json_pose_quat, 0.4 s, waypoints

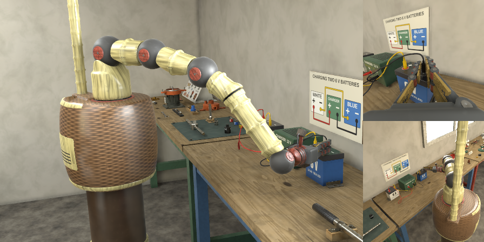R 599 -627 156, 98 18 -3, 18 -98 1, 11. Base. Camera -697 -1695 643, 52 83 -22, 84 -54 -6
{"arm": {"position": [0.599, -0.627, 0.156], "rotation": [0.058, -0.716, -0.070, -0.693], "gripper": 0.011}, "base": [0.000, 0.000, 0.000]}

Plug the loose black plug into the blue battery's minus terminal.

{"arm": {"position": [0.597, -0.627, 0.147], "rotation": [0.059, -0.720, -0.069, -0.687], "gripper": 0.000}}
